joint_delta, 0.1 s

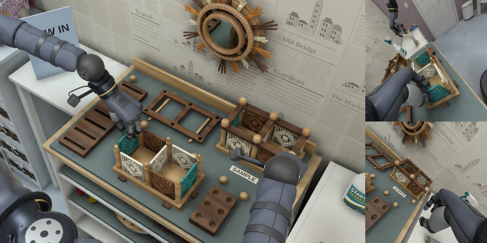R joints 85 75 -80 97 84 -58 8, 568 -397 1017, 1 0 -100, 96 26 1, 9, tips 15 30 124, 15 64 125, 6 44 74, -10 40 66, -21 39 59. L joints 91 40 -103 110 95 -40 -12, 466 30 936, 0 -3 -100, -21 98 -3, 3, tips 15 -37 125, 24 -55 126, 7 -56 125, -10 -42 56, -22 -42 51. Torso joints 689. Base. Camera -23 -618 1931, 48 43 -76, 68 -74 1

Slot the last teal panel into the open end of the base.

R500500500500500500500501t500500500i500499500m500500500r500500500l500500500 L496497499497495503501497t502486495i498509497m499506497r500500500l501501501 B500500500
